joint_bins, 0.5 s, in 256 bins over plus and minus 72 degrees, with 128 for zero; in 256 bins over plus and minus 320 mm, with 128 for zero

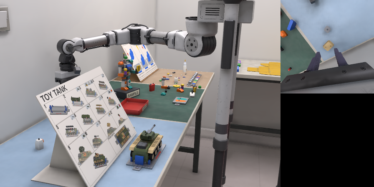R joints 28 92 -96 85 -87 84 -107, 795 150 88, -1 1 -100, 26 97 1, 45. Torso joints 657. Base. Camera 5 1373 520, 33 -90 -28, -94 -34 1

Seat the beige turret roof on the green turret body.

127 126 126 126 126 126 127 105 128 128 128 128
